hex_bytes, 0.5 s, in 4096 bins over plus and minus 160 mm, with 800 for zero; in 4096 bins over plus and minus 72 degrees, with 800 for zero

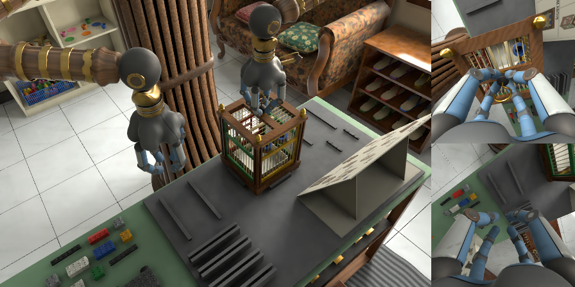R -172 633 532, 0 100 0, 77 0 -63, 31, tips 0 -25 179, 24 0 179, 0 25 179, -25 0 178. L 96 679 778, 0 100 0, 90 0 -44, 20, tips 0 19 179, 21 -1 179, 0 -20 179, -19 0 178. Base. Camera 973, -5 73 68, 100 7 0

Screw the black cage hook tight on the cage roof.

800800800800800800D7E8008008008008008008008008008008008008037FE802804807DBEF988008008008008008008127F77F38027E77FF800800800
